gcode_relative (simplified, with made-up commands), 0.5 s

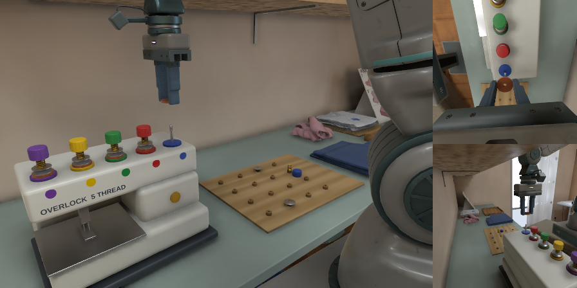R 510 83 309, 0 1 -100, 100 8 0, 32. Base. Camera -44 329 418, 79 -51 -34, -55 -83 -2

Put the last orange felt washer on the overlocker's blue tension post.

G91 G1 X0.7 Y-0.5 Z-50.8 A-0.1 B0.2 C0.0 S24.0
